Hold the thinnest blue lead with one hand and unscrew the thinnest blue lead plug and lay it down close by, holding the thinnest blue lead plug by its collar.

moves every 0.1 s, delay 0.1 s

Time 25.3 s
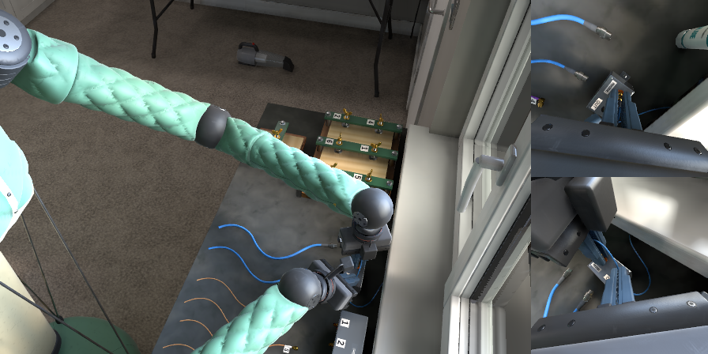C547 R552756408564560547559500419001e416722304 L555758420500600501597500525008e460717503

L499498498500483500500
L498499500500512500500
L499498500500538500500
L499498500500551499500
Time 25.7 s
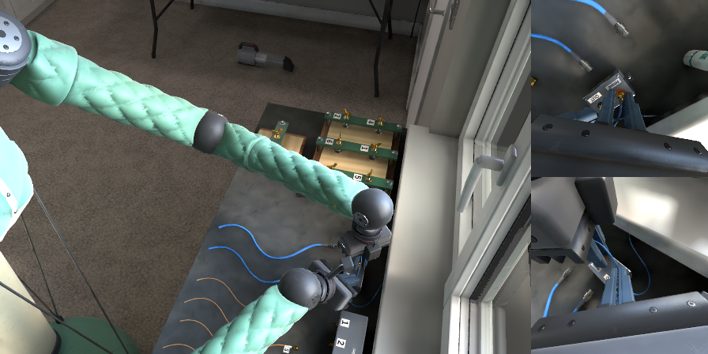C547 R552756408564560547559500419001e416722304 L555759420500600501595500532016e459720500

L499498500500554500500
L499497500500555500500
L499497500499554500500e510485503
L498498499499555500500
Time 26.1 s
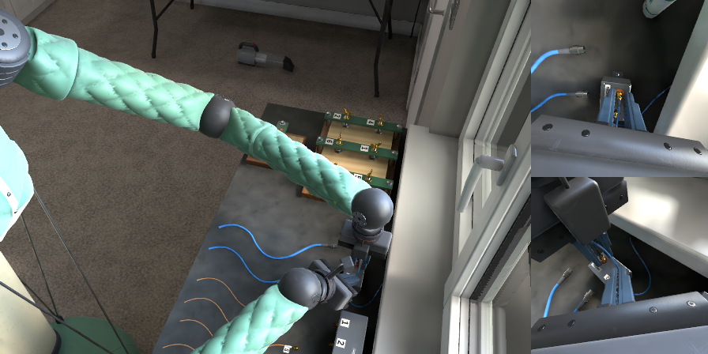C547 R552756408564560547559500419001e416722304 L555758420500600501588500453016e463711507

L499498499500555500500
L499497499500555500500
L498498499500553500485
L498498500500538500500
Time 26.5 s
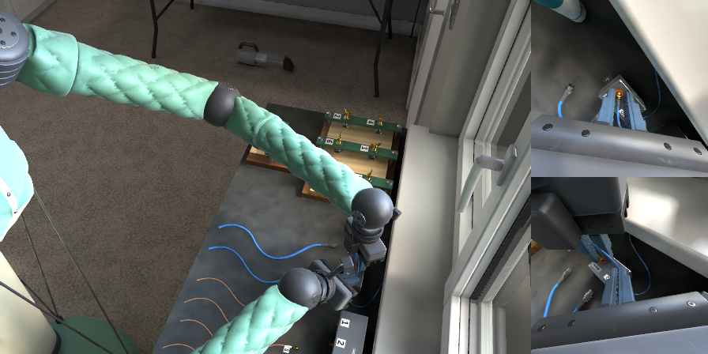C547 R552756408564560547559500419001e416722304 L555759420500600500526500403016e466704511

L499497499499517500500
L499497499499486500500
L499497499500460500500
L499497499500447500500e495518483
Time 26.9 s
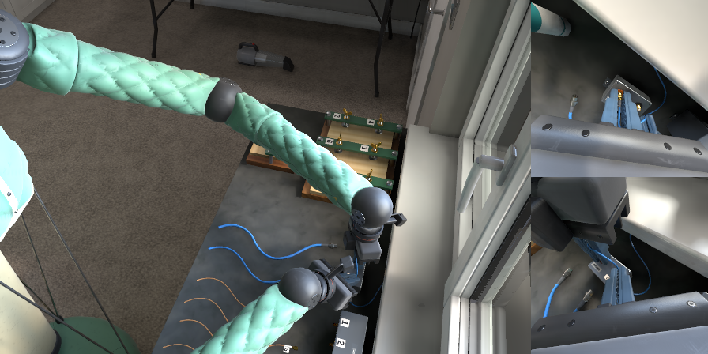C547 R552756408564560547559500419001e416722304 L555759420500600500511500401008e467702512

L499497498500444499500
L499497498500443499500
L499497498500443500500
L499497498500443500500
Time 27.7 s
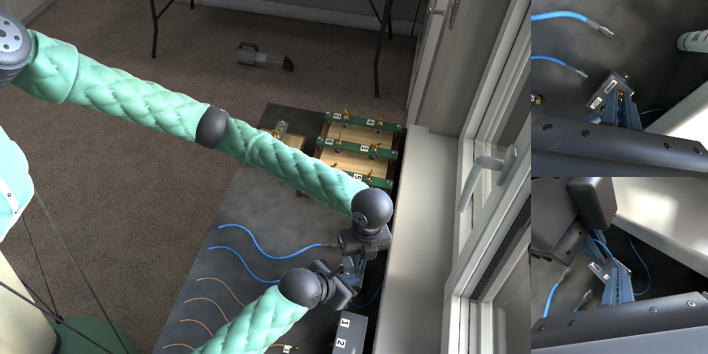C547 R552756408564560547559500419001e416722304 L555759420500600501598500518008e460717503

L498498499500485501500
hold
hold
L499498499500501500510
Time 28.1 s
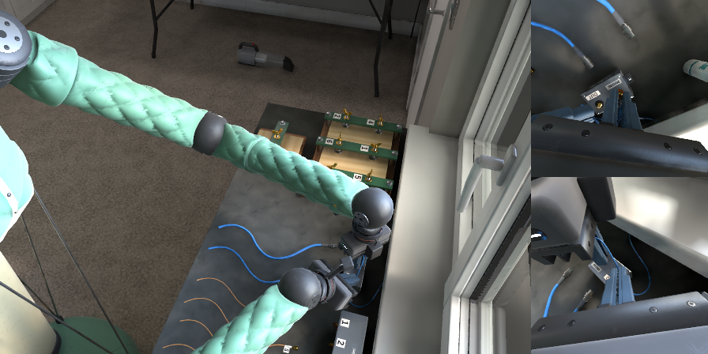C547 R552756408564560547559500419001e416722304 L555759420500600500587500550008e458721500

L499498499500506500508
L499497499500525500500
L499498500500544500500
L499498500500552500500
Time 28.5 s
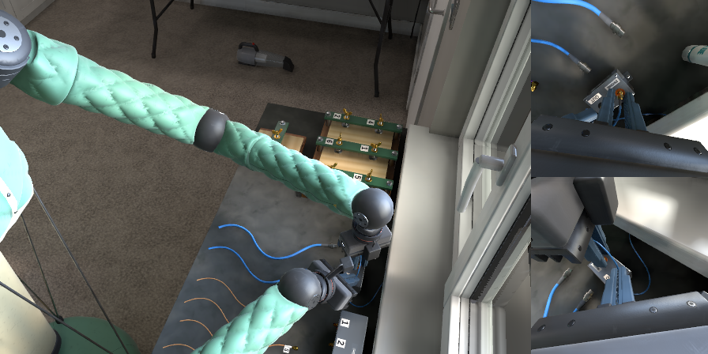C547 R552756408564560547559500419001e416722304 L555758420500600501597500525016e459719501

L499498500500552500500e510484504
L498498500499553500500
L498497499499553500500
L499497500500553500500
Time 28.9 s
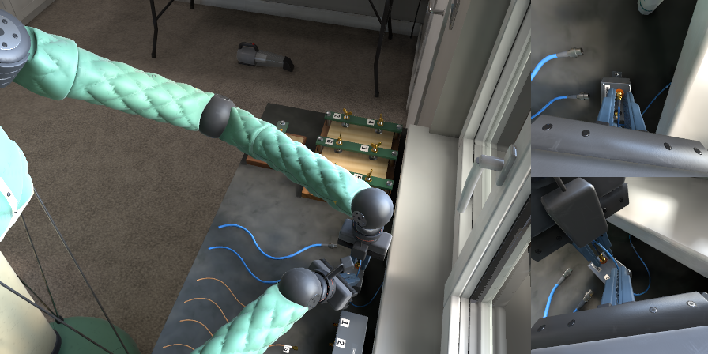C547 R552756408564560547559500419001e416722304 L555759420500600500590500456016e463711507

L499497499500553500500
L498498499500553500500
L499498500500549500485
L499498500500533500500
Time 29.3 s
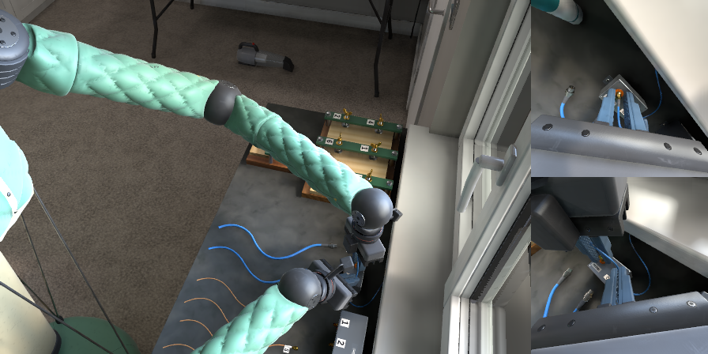C547 R552756408564560547559500419001e416722304 L555758420500600501522500403016e467704511

L499498499499511500500
L498498498499481500500
L498498499500458500500e496516485
L498498498500447500500
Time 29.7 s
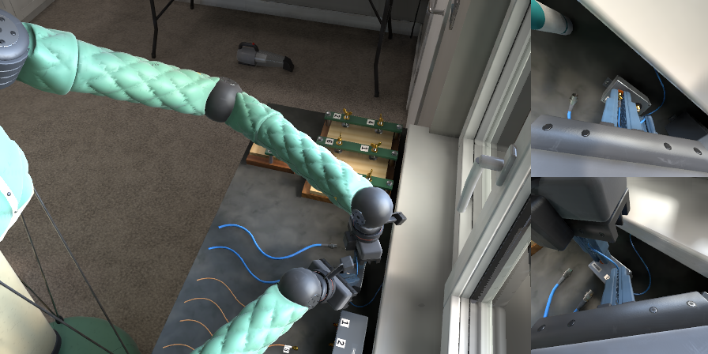C547 R552756408564560547559500419001e416722304 L555758420500600500514500401008e467702512

L499498498500445500500
L499498498500444500500
L499498498499444499500
L499498498500443499500
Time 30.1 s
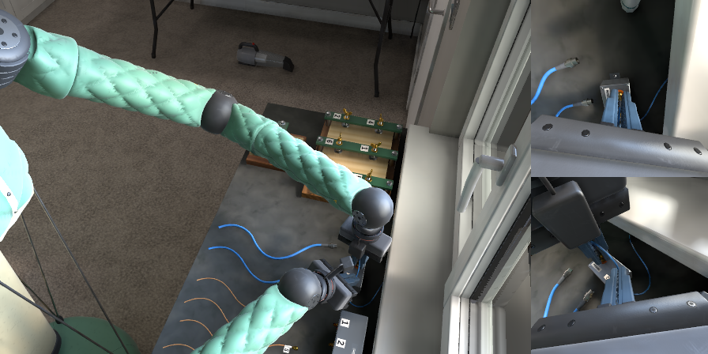C547 R552756408564560547559500419001e416722304 L555758420500600501586501450007e464709508

L499498498500445500500e493520477
L499498498499445500500
L499498498499447499510
L499498498499465500508
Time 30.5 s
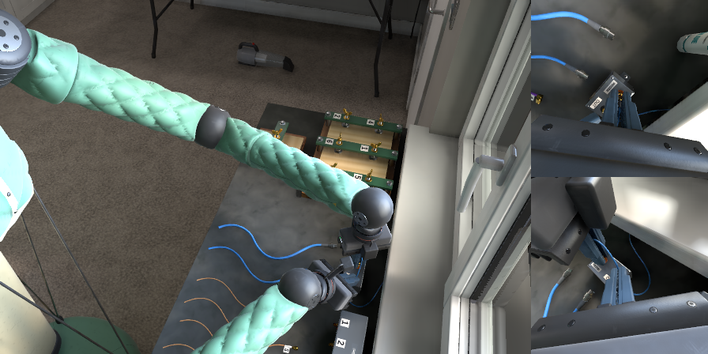C547 R552756408564560547559500419001e416722304 L555758420500600501596500528007e460717503

L499498498499488500500
L499499499500518500500
L499498500500542500500
L499497500500552500500
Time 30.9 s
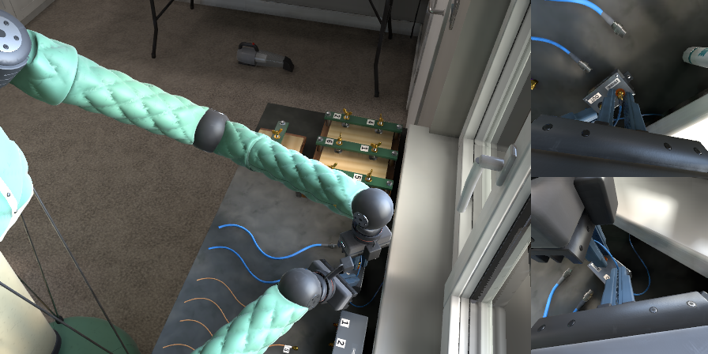C547 R552756408564560547559500419001e416722304 L555758420500600500596500528015e459719501

L499497500500554500500
L498498500500555500500
L499498499499554500500e509486503
L499498499499555500500
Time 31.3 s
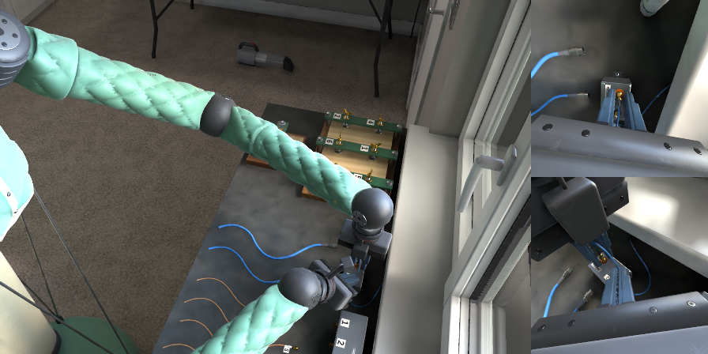C547 R552756408564560547559500419001e416722304 L555758420500600501586500449015e463711507

L499498499500554500500
L498497500500556500500
L499497500499551500485
L499498500499533500500
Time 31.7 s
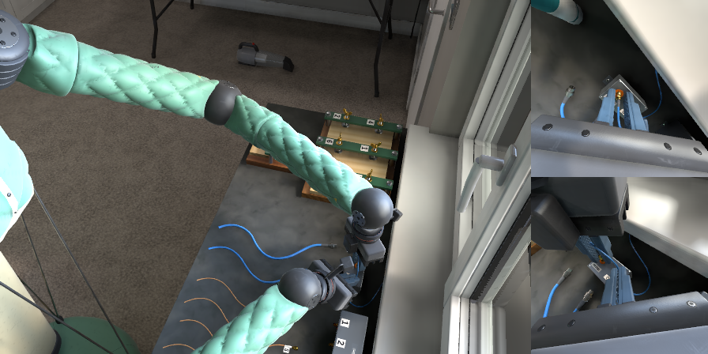C547 R552756408564560547559500419001e416722304 L555758420500600500531500405016e467704511

L499498499500511500500
L498498498500481500500
L498498498500457500500
L498498498500447500500e494519483
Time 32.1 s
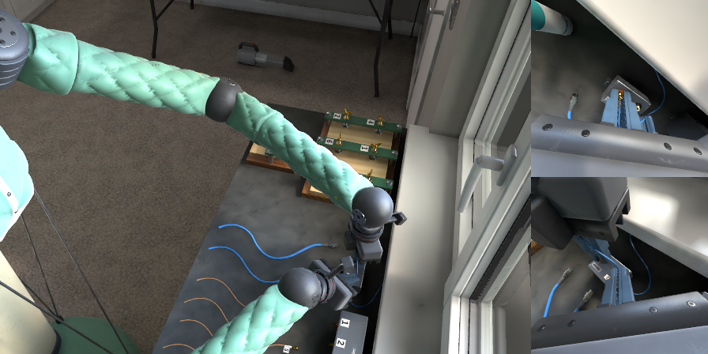C547 R552756408564560547559500419001e416722304 L555758420500600500522500402008e467702512

L498498498500444500500
L498498498500444499500
L498498498500445500500
L498498498499444500500
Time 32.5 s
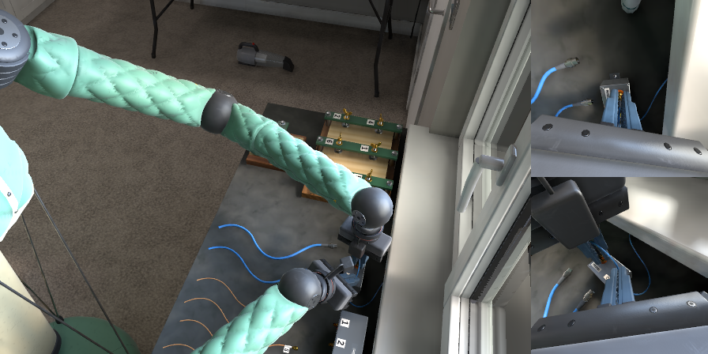C547 R552756408564560547559500419001e416722304 L555758420500600501587500450007e464709509

L499498498499445500500
L499498498500444500500
L499498497500448500510e493519475
L499498497499466499508
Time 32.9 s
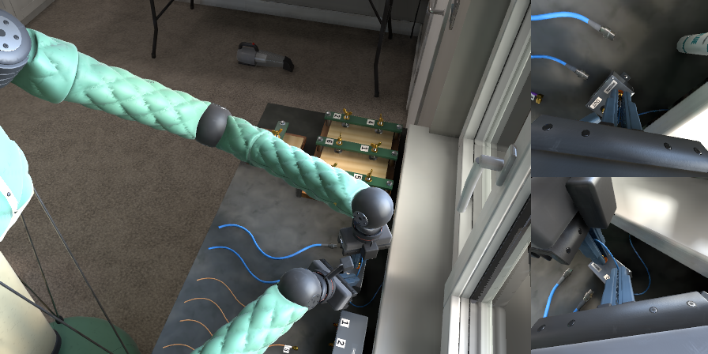C547 R552756408564560547559500419001e416722304 L555758420499600501596500529007e460716503

L499498498499488499500
L499498498499517500500
L499499499500541500500
L499498500500552500500
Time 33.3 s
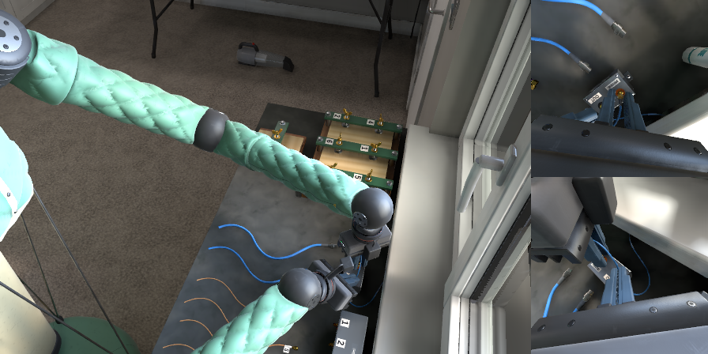C547 R552756408564560547559500419001e416722304 L555758420500600500596500528015e459719501

L499497500500555500500
L499498500500554500500
L499498499499553500500
L499497500500555500500
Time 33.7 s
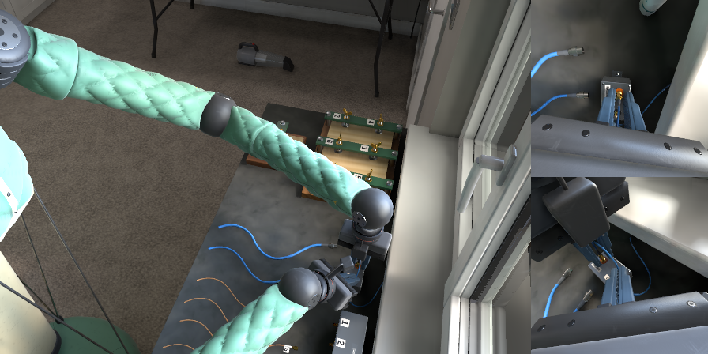C547 R552756408564560547559500419001e416722304 L555759420500600501586500450015e463710507

L499497500500556500500e509487500
L498498499500555500500
L498499499500550500485
L499497499500533500500
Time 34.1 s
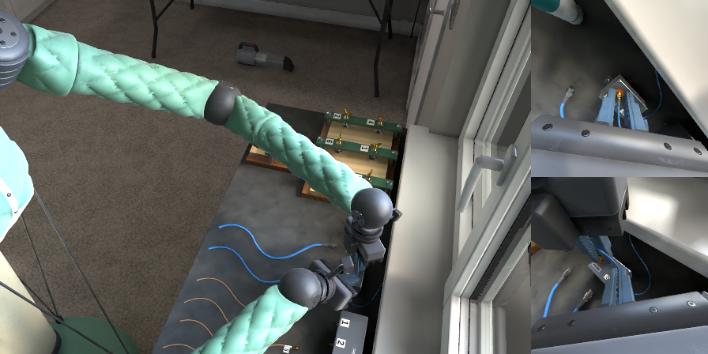C547 R552756408564560547559500419001e416722304 L555759420500600500522500403015e466704511

L499497499499511500500
L498498498499482500500
L498498499500457500500
L498498498500446500500
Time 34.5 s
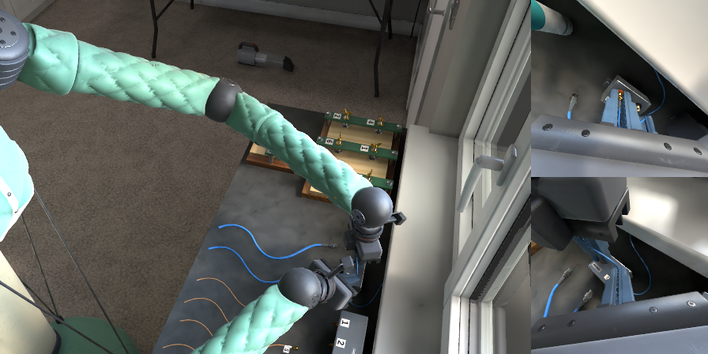C547 R552756408564560547559500419001e416722304 L555758420501600500522500403008e467702512

L498498498500443500500
L498498498499444500500
L498498498499443500500e493521479
L499498498500444500500
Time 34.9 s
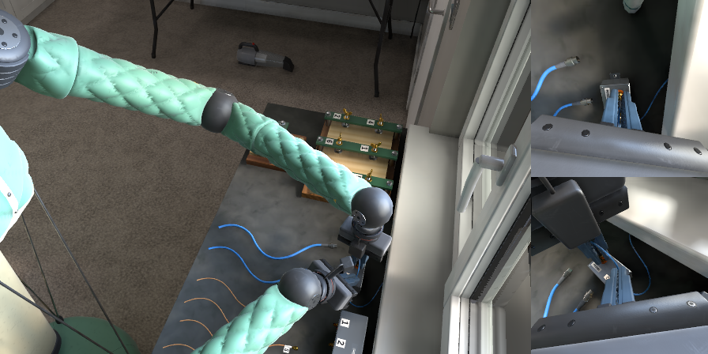C547 R552756408564560547559500419001e416722304 L555758420500600500587500451007e464708509

L499498498500443500500
L499498497499443499500
L499498498499447499500
L499498498499466500500
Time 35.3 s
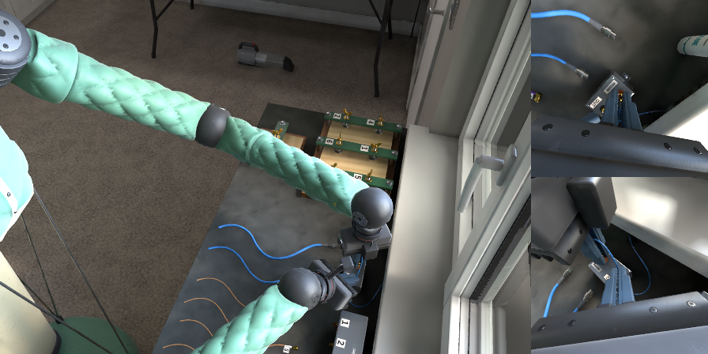C547 R552756408564560547559500419001e416722304 L555758420500600501598500522007e460717503

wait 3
L499498500500500500500
hold
hold
L499498499
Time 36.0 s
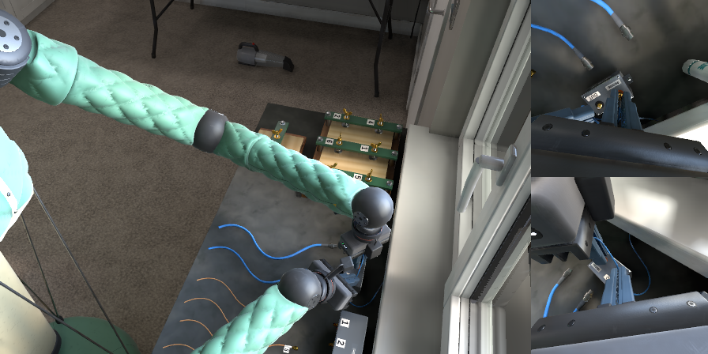C547 R552756408564560547559500419001e416722304 L555758420499600501587500549007e459719501

L498498500500500500500
hold
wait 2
L499498499500501500510
L499498498500505500508
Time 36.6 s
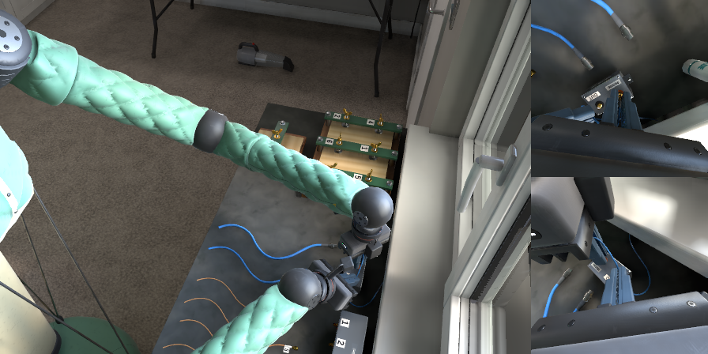C547 R552756408564560547559500419001e416722304 L555758420500600501587500548007e459719501

L499498498500523500500
R499498499 L499498498500543500500
L500497500500552500500
L499497499499554500500
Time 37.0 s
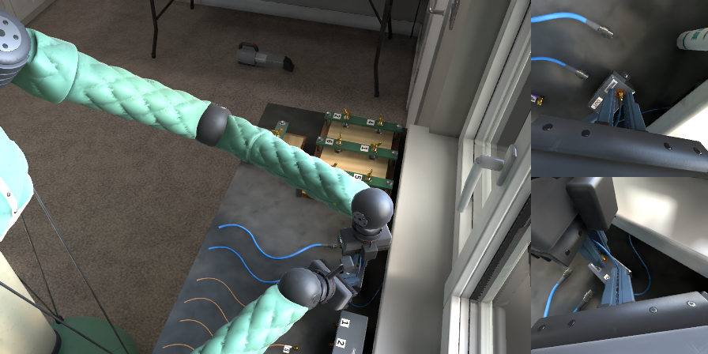C547 R552756408564560547559500419001e416722304 L555758420500600501600500507015e461716504

L499498500499554500500
L498498499500554500500
L499497500500554500500
L499498499500554500500
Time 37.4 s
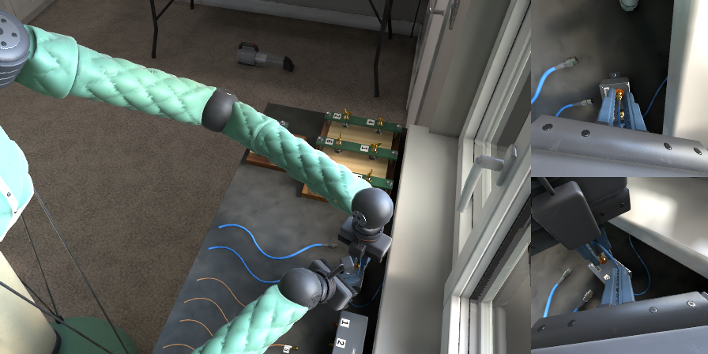C547 R552756408564560547559500419001e416722304 L555758420500600501573500432015e465708509

L499498500499553500500e508489499
L498498499499551500485
L498497499500534500500
L499497500500511500500
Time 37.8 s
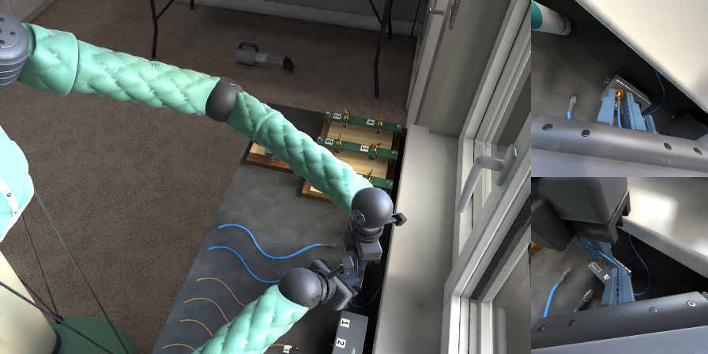C547 R552756408564560547559500419001e416722304 L555758420500600500507500400011e467702512

L499498499500482500500
L499498499500457499500
L499498499500446499500
L499498498500445500500
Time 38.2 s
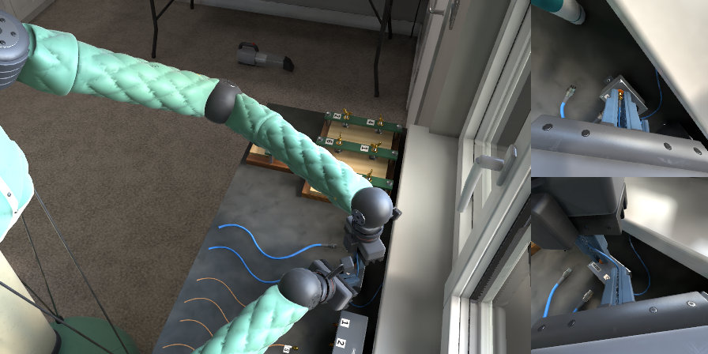C547 R552756408564560547559500419001e416722304 L555758420500600500542500409008e467703512

L499498498500445500500
L499498498499445499500e493520480
L499498498499445499500
L499498498500445500500
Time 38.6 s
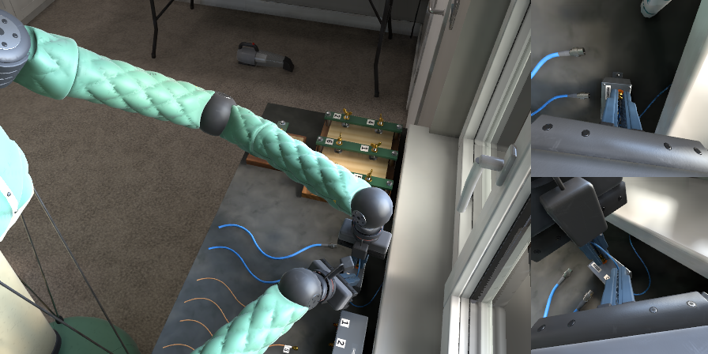C547 R552756408564560547559500419001e416722304 L555758420500600500595500468007e463710508

L499498498500443500500
L499498498499447500510
L499498498499466500508
L499498499499488500500
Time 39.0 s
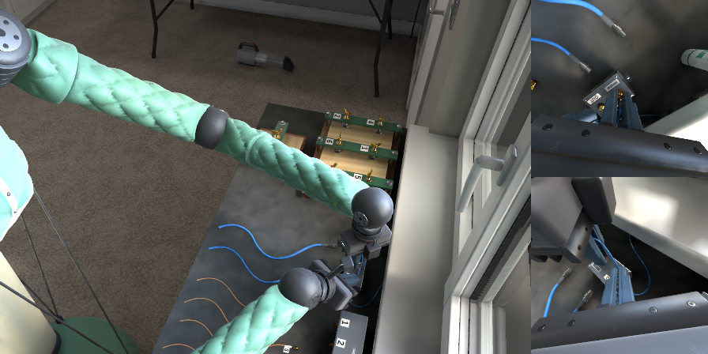C547 R552756408564560547559500419001e416722304 L555758420500600500590500543017e460717502

L499498500500518500500
L498498500500542500500
L499498500500552499500
L499498500500555499500
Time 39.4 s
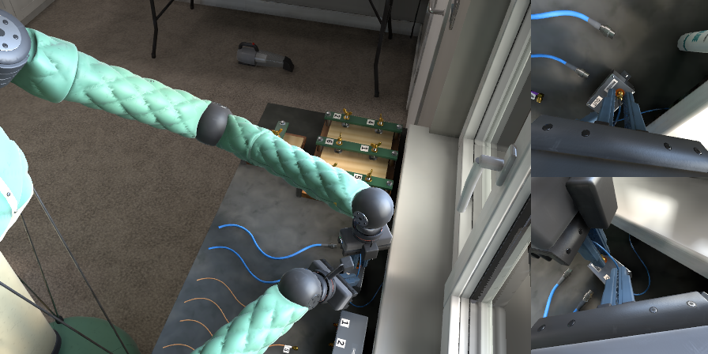C547 R552756408564560547559500419001e416722304 L555758420500600501600500509015e461715504

L499497500500555500500e511485502
L498497499500555501500
L498498499500555500500
L499498499499555500500
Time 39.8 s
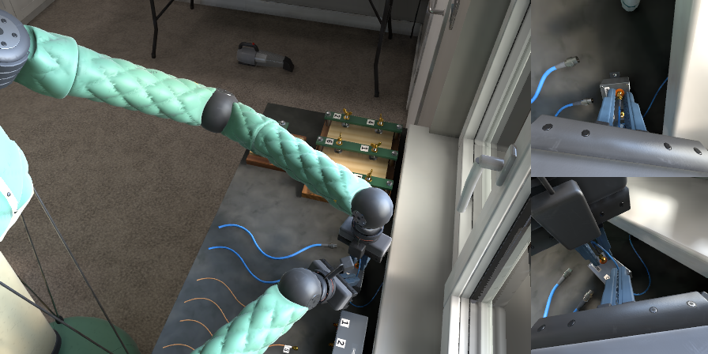C547 R552756408564560547559500419001e416722304 L555758420500600501574500433015e464708509

L499498499499555500500
L499498500500551500485
L499497499500534500500
L498498500500511500500
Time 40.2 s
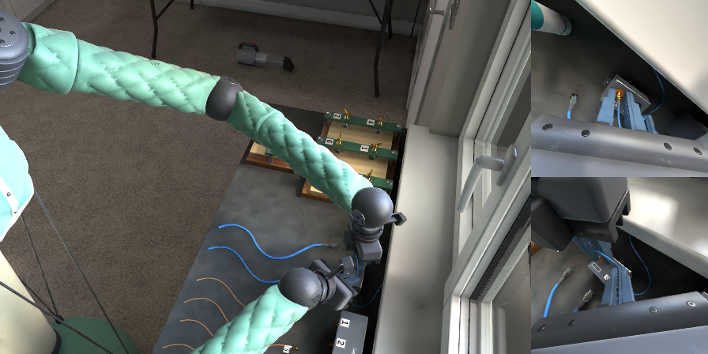C547 R552756408564560547559500419001e416722304 L555758420500600500507500400016e468701512

L499498500500481500500
L499498500500458500500
L498498499500448500500
L498499498500446500500e494520482
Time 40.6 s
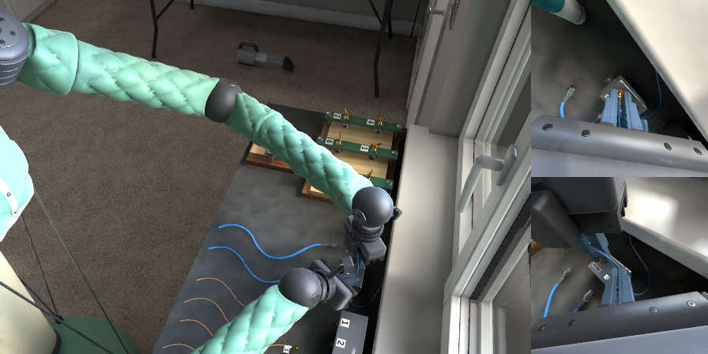C547 R552756408564560547559500419001e416722304 L555758420500600500542500409008e467702512

L498498498500446500500
L498498498500445500500
L498498498500446500500
L498499498500446500500
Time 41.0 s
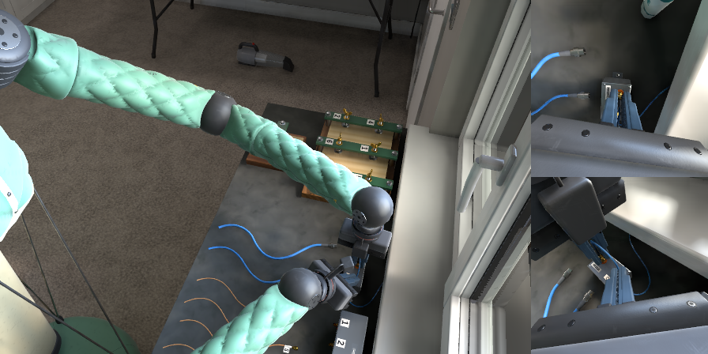C547 R552756408564560547559500419001e416722304 L555758420500600501595500470008e464710508

L499498498500445500500
L499498498500448500510
L499499498499465500507
L499499498499488499500
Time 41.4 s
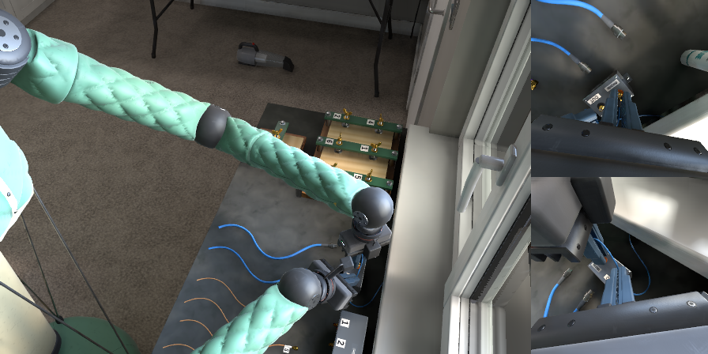C547 R552756408564560547559500419001e416722304 L555758420499600501590500544009e460717503

L499498498500518499500e505496495
L499498500500542500500
L499498500500554500500
L499498500500555500500
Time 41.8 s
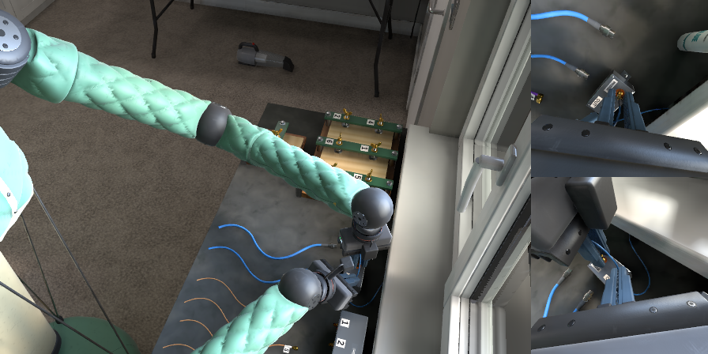C547 R552756408564560547559500419001e416722304 L555758420500600501600500509015e461716504

L499497499500554500500
L498497499500555500500
L499497499500555500500
L499498499500555500500
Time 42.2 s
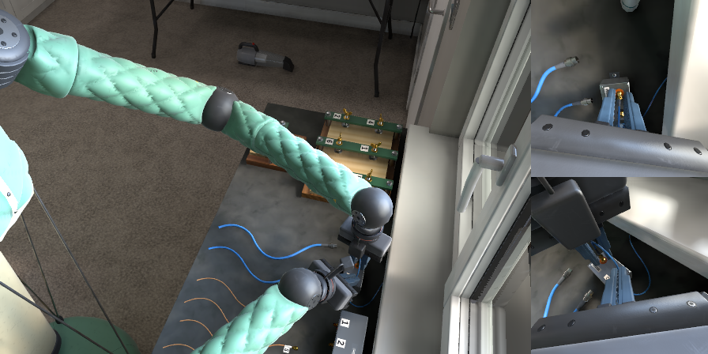C547 R552756408564560547559500419001e416722304 L555758420501600501574500433015e465707509

L499498500499554500500e509488498
L498498500499551501485
L498498499500533500500
L499498499500511500500
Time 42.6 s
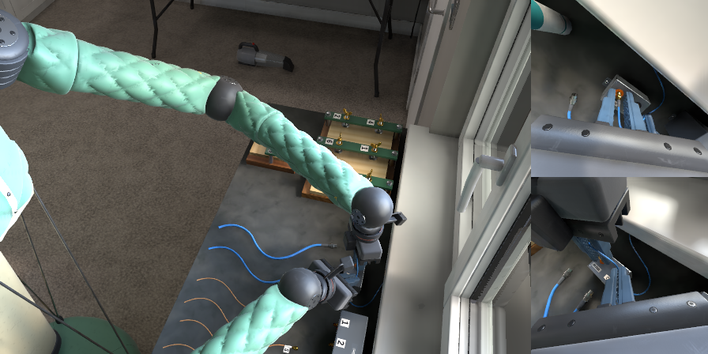C547 R552756408564560547559500419001e416722304 L555758420500600500507500400013e468701512

L499498498500481500500
L499498499500457500500
L499498499500445499500
L498498499500444499500
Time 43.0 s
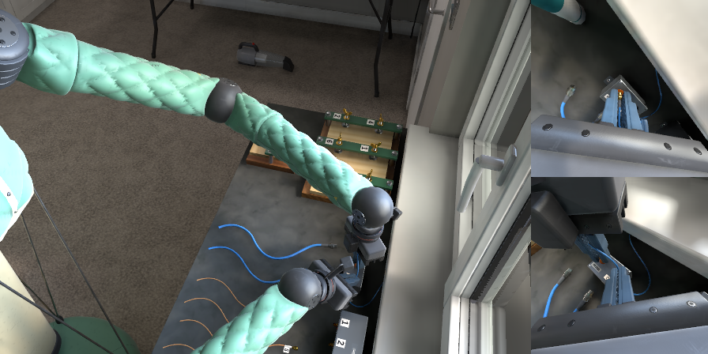C547 R552756408564560547559500419001e416722304 L555758420500600500542500409008e467702512

L499498498500444500500e494520481
L499498498499443500500
L499498498499443500500
L499498498500444500500
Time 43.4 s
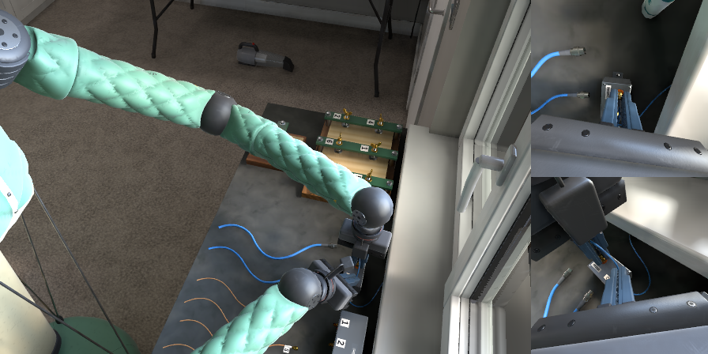C547 R552756408564560547559500419001e416722304 L555758420500600501592500461008e464710508

L499498498500443500500
L499498498500446499500
L499498498499465499500
L499498498499487500500
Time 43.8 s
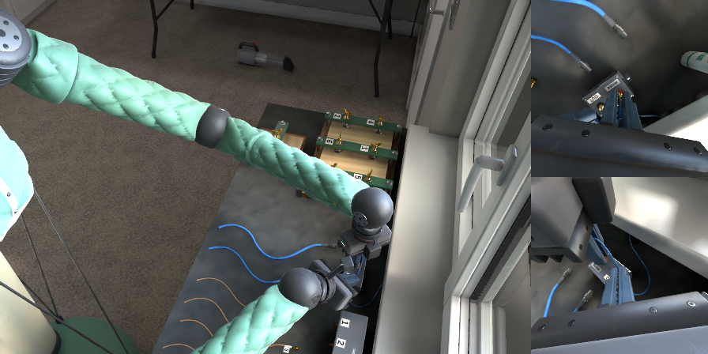C547 R552756408564560547559500419001e416722304 L555758420500600501592500540008e460717503

hold
hold
L499498499500500500500
hold
hold
